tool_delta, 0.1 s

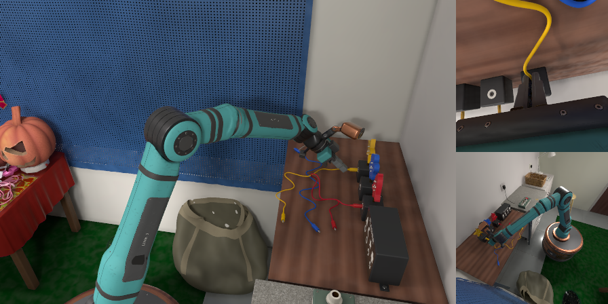R 402 831 1100, 71 69 -15, 20 0 98, 3. Base. Camera 873, -2 56 83, 100 3 0

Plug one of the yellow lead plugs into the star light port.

R499500503500500500497 B500500500
